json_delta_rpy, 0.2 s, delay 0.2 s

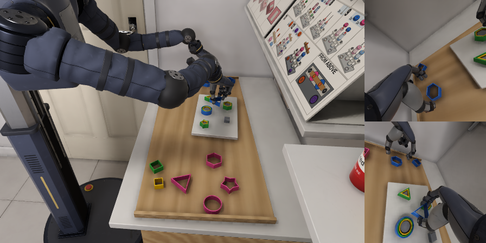R 601 114 82, -1 0 -100, 79 61 -1, 33, tips 14 20 124, 24 66 126, 6 71 125, -10 41 58, -21 40 52. L 611 360 63, 0 0 -100, -100 9 0, 67, tips 15 -6 124, 24 -88 125, 7 -87 125, -10 -40 66, -21 -39 60. Base. Camera 336 -756 660, 10 78 -62, 99 -13 0

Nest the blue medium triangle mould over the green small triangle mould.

{"right": {"position": {"x": -3.9, "y": 25.4, "z": -3.6}, "rotation": {"roll": 0.1, "pitch": 0.2, "yaw": 1.7}, "grip": 0.18, "index": {"index_x": 0.1, "index_y": -0.9, "index_z": -0.8}, "ring": {"ring_x": -0.9, "ring_y": 0.9, "ring_z": -0.9}, "little": {"little_x": -0.3, "little_y": 1.0, "little_z": -0.8}}, "left": {"grip": 0.70}}
